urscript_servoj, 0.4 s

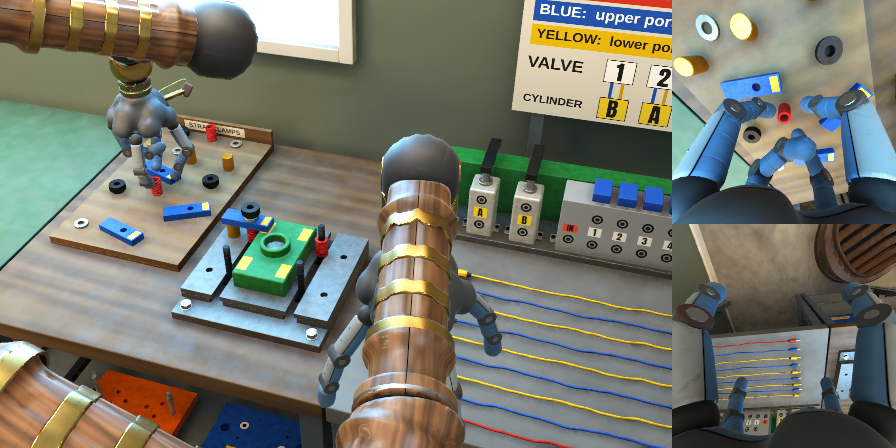R joints 46 67 -90 111 68 -98 -27, 620 -162 223, 0 0 -100, 0 100 0, 195, tips 0 -110 179, 109 0 179, 0 109 179, -109 0 179. L joints -3 73 114 106 -66 -72 48, 414 632 71, -1 0 -100, 93 -37 -1, 0, tips 0 45 179, 30 0 179, 0 26 113, -30 0 179. Torso joints 515. Base. Camera 328 -757 952, 25 75 -61, 94 -34 -3
servoj([0.8099, 1.1660, -1.5721, 1.9346, 1.1873, -1.7093, -0.4728]) # right
rq_move(0) # right
set_thumb([0.000, -0.110, 0.179]) # right
set_index([0.109, 0.000, 0.179]) # right
set_middle([0.000, 0.109, 0.179]) # right
set_ring([-0.109, 0.000, 0.179]) # right
servoj([-0.0581, 1.2805, 1.9982, 1.8433, -1.1603, -1.2601, 0.8452]) # left
rq_move(255) # left
set_thumb([0.000, 0.045, 0.179]) # left
set_index([0.030, 0.000, 0.179]) # left
set_middle([0.000, 0.026, 0.113]) # left
set_ring([-0.030, 0.000, 0.179]) # left
set_torso([0.515])
set_base([0.000, 0.000, 0.0000])

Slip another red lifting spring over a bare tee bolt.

servoj([-0.0514, 1.2548, 2.0186, 1.8153, -1.1239, -1.2422, 0.8451]) # left
set_middle([0.000, 0.026, 0.114]) # left
set_base([0.000, 0.000, 0.0002])
